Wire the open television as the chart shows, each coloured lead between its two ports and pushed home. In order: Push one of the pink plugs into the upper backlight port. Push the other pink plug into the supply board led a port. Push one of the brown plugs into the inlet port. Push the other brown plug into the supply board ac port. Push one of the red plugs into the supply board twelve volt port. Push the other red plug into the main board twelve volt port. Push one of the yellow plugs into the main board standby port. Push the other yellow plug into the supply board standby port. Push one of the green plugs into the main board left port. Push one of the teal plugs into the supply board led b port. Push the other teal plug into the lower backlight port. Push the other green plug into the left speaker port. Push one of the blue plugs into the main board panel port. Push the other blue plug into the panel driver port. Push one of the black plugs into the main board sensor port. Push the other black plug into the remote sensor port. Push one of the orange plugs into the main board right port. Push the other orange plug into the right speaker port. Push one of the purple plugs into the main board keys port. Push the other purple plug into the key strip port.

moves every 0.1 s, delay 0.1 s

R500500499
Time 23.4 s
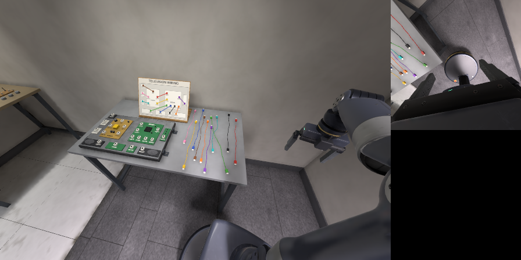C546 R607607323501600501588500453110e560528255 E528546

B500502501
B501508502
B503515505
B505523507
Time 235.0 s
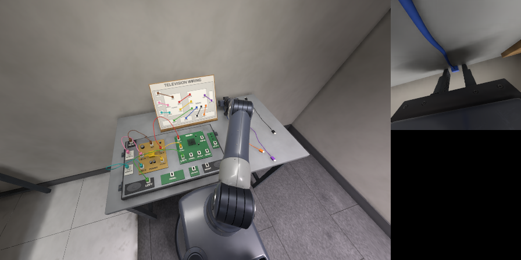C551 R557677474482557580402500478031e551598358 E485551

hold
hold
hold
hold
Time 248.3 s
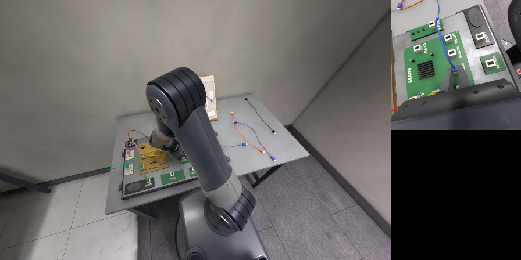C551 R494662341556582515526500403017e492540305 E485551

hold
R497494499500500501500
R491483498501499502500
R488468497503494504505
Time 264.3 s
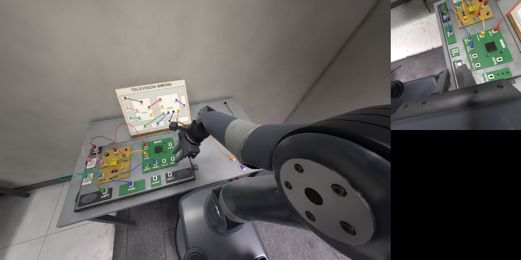C551 R480623315445582485474500597031e534525260 E485551

R522492515
R535494526501503497500
R547497534501506494500
R553499539502511488500
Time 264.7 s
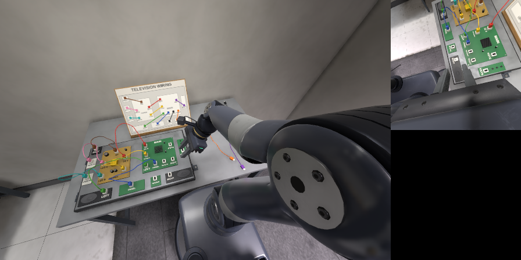C551 R489621322446583487476500597031e532525261 E485551

R556501540502516483500
R556501540502518480500
R556501540501519478500
R556500540499520477500
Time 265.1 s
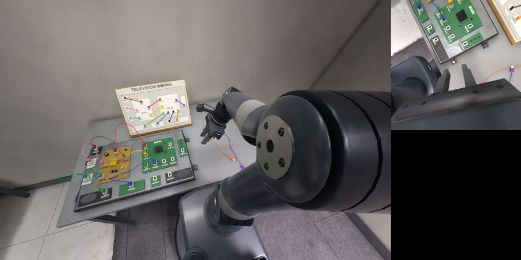C551 R513621339464593498497501600031e530524267 E485551

R556500541497520478500
R556501541496520478500
R556501540495520478500
R554500539493520480500
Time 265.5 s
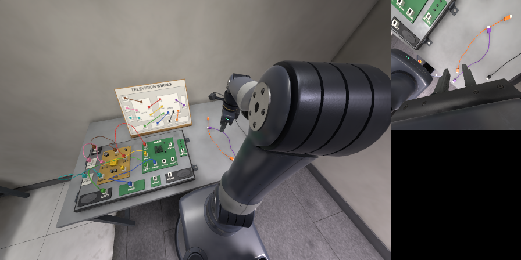C551 R537621356495600500527501596031e532525281 E485551

R553500538492519481500
R553503538491518481500
R551507537490518482500
R548516534488519483500
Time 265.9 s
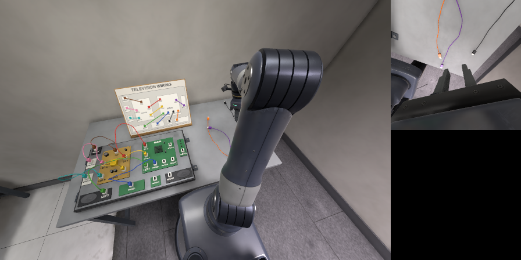C551 R560621372521597485553501585031e536531305 E485551

R543527530487518484500
R534540524487517485500
R525550518487517487500
R518556512488515489500
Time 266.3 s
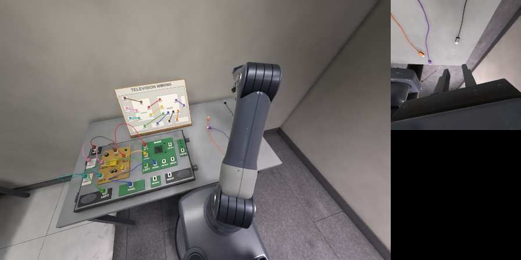C551 R579633385535584459575501566031e543550333 E485551

R514558507489513491500
R510552503493508494500
R509546500496504497500
R506530497
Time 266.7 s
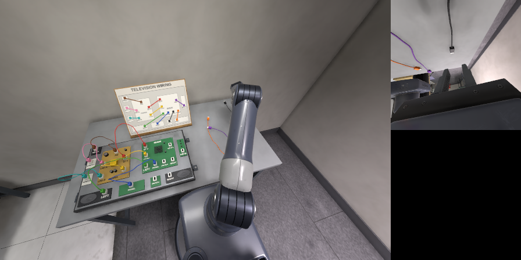C551 R586657389535571439586500550031e549577351 E485551

R503516496
R501506497
hold
hold
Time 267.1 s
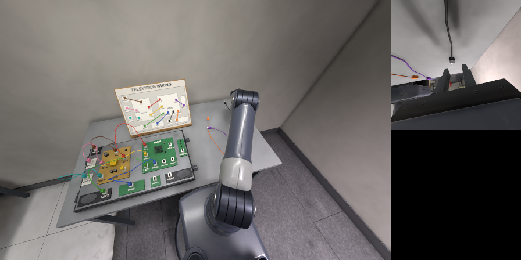C551 R588667388535570438587500549031e550583353 E485551

hold
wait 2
R499498498
hold
hold
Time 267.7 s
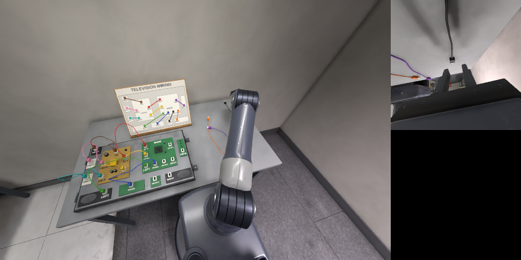C551 R587666388535571438587500549031e550583353 E485551

hold
R503508487
R505517476
R505520476
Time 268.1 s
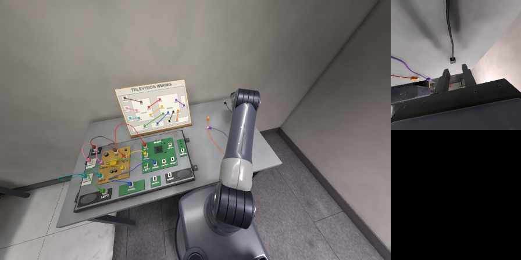C551 R588669384535570438587500549031e551582352 E485551

R504520484500499500500
R503516490
R502512494
R501506497
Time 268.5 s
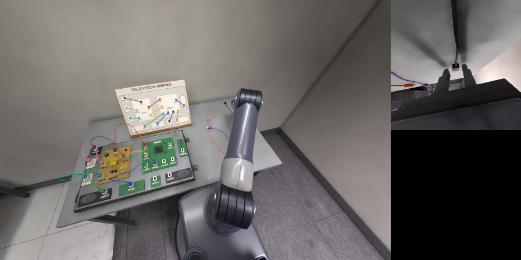C551 R590677378535570438587500550031e552581352 E485551

hold
R500501499501500500468
hold
R500501498
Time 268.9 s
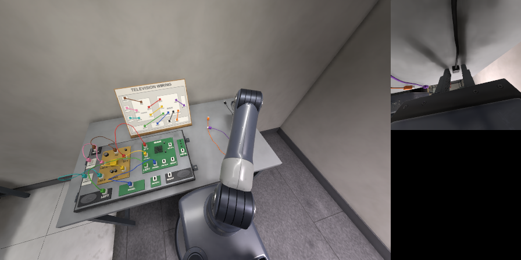C551 R590678378536571439587499550023e553582352 E485551

hold
hold
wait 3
R500488498
R498472498500500501500
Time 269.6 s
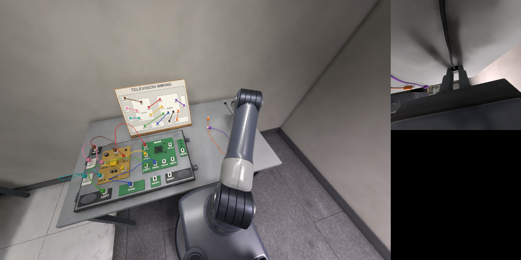C551 R590678378536571439587499550014e553581352 E485551

R494455497502498502500
R490446494504496502500
R489448485506494503500
R489458476507493505500
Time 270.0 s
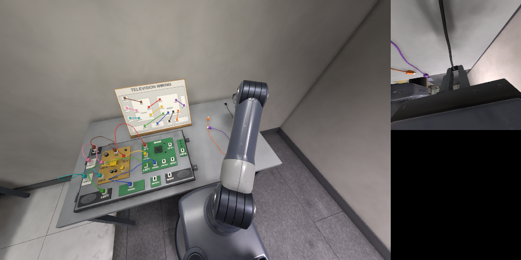C551 R588660377536574443585500553014e550567345 E485551

R491471467508492507500
R493483462508491507500
R495491458508490507500
R496495455509490508500
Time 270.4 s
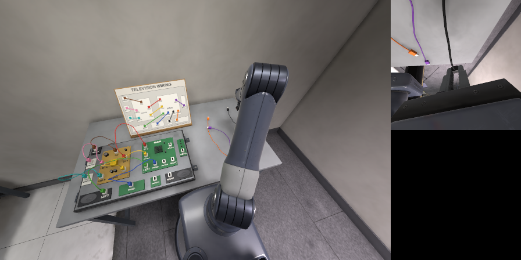C551 R584647364536583456577500563014e546545326 E485551

R494498452509490510500
R490499449509489511500
R482499448509488511500
R471500450509487512500
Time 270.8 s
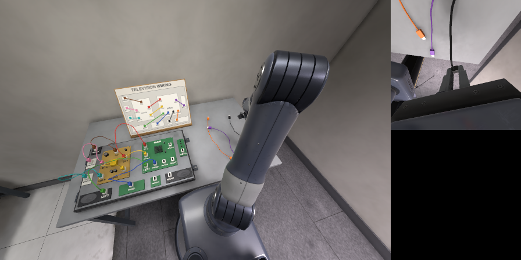C551 R581646343529592474566500575014e543531304 E485551

R458500458509486514500
R448500467508486515500
R442500475507486515500
R438500482507486516500
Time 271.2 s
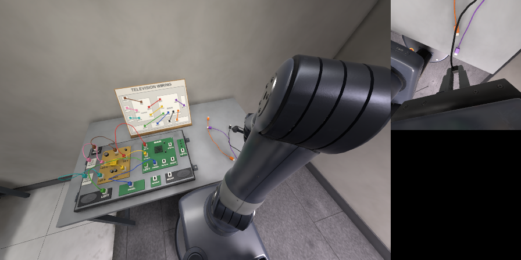C551 R564646325514599493549500587014e534525279 E485551

R436500485506485517500
R435499487505485518500
R434499491504485519500
R434499495503485519500
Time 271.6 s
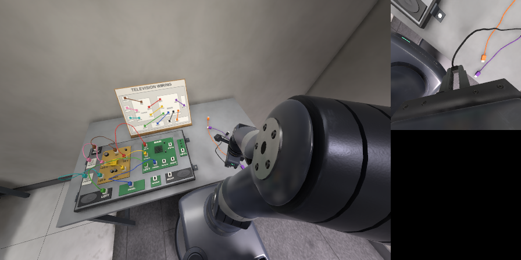C551 R536646318491600503528499596014e528525262 E485551

R434499501502485519500
R434499507501485519500
R434499513500485519500
R435499517499485519500
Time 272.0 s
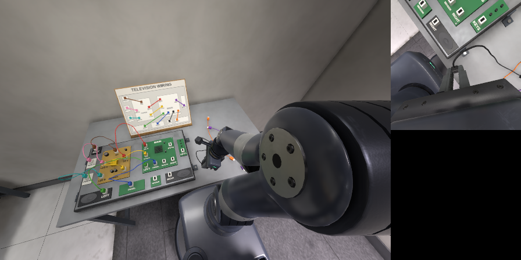C551 R508646318465594502505500600014e531524265 E485551

R437499519498486518500
R437499519498487517500
R438500519498489515500
R441503519498491512500
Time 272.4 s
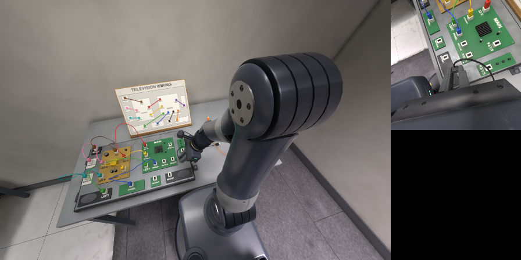C551 R480646325443582491484500599014e526526288 E485551

R454513513498495507500
R469523507498498504500
R485522503499499502500
R495515501
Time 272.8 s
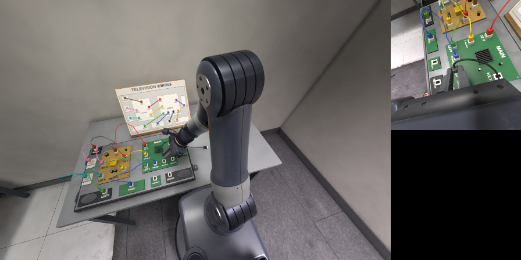C551 R460652331435575484475500597014e515533305 E485551

R499507500
R500502500
hold
hold
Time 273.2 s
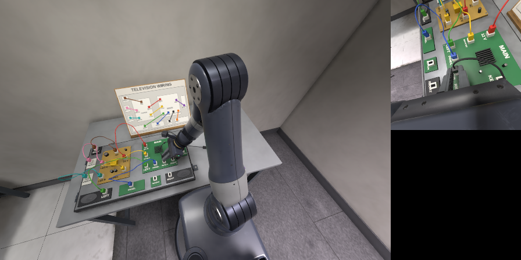C551 R459656331435574483475500597014e512535310 E485551

hold
hold
R501500500
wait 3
R500504500
R499509500
R499509500
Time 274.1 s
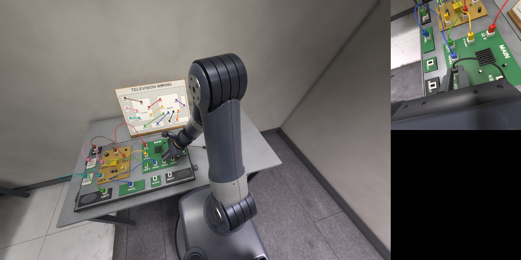C551 R459657331435574483475500597014e512536311 E485551

R500507499
R501508499
R501509500
hold
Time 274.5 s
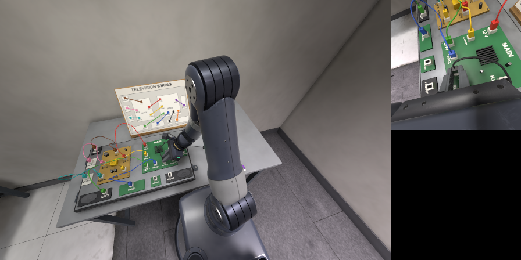C551 R458660331435574483475500597014e510538314 E485551

R501505500
hold
hold
R500508499
R499512499
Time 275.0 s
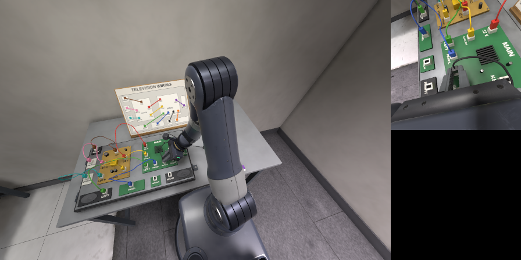C551 R458661331434573483475500597014e509539316 E485551

R498512499
R498512499
hold
hold
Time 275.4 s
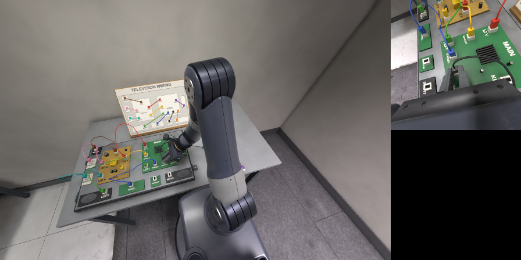C551 R458662331433572483475499597014e508540317 E485551

R499506499
R501501500
R501500500
hold
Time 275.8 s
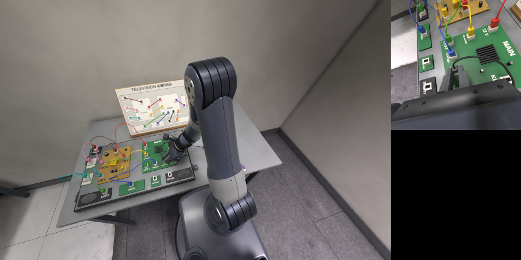C551 R459662331434573483475500597014e509539316 E485551

hold
R500500499501500494500
R500500499503500489500
R499504499502501491500
